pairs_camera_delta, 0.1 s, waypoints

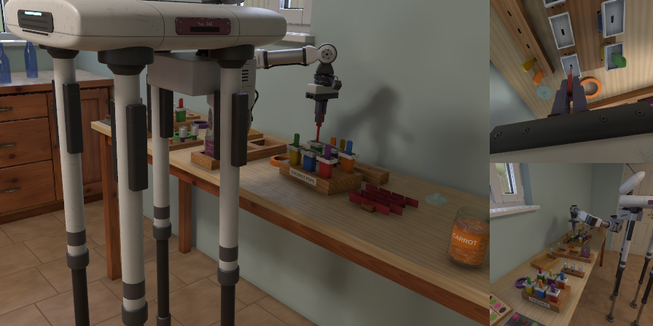R 260 -154 1630, -6 95 32, -82 14 -56, 6. Base. Camera 1407, 4 -95 -31

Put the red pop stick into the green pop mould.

position x=+0 y=+3 z=+1 rotation rx=-0.3 ry=+0.2 rz=+0.1 grip=-6 | base forward=+0 left=+0 turn_left=+0.0
